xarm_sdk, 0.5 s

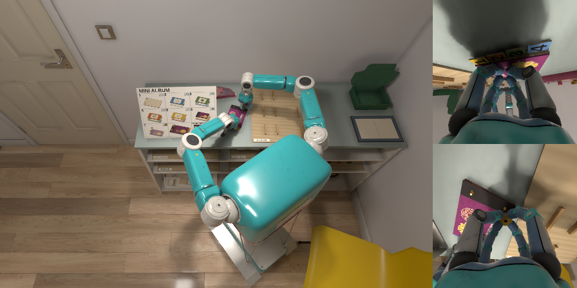R 533 -286 50, -1 -1 -100, -95 -31 1, 14, tips 0 -12 121, 14 0 121, 0 16 121, -14 0 121. L 489 -182 28, 24 -58 -77, 51 76 -41, 10, tips 0 11 123, 11 0 123, 0 -12 123, -12 0 123. Base. Camera -200 444 1327, 42 -29 -86, -59 -81 -1
right.set_servo_cartesian([532.6, -286.2, 49.9, 179.5, -0.5, -71.8])
right.set_gripper_position(95)
right.move_thumb(0.0, -11.5, 121.4)
right.move_index(13.9, 0.0, 120.7)
right.move_middle(0.0, 16.0, 121.5)
right.move_ring(-13.7, 0.0, 121.2)
left.set_servo_cartesian([488.8, -182.4, 27.5, -151.9, 28.6, 160.5])
left.set_gripper_position(68)
left.move_thumb(0.0, 11.2, 122.7)
left.move_index(11.3, 0.0, 122.6)
left.move_middle(0.0, -12.3, 122.9)
left.move_ring(-12.3, 0.0, 122.8)
base.move(0.0, 0.0, 0.0)

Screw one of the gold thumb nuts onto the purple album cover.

right.set_servo_cartesian([537.8, -288.3, 29.3, 179.5, -0.5, -71.8])
right.set_gripper_position(0)
right.move_thumb(0.0, 7.2, 109.2)
right.move_index(-9.1, -2.0, 105.7)
right.move_middle(0.0, -10.0, 104.5)
right.move_ring(10.3, -2.0, 104.2)
left.set_servo_cartesian([488.2, -182.4, 23.6, -152.2, 28.3, 160.3])
left.set_gripper_position(117)
left.move_thumb(0.0, 17.7, 125.8)
left.move_index(18.3, 0.0, 125.7)
left.move_middle(0.0, -12.6, 123.1)
left.move_ring(-12.4, 0.0, 123.1)
base.move(-0.1, 0.0, 0.0)
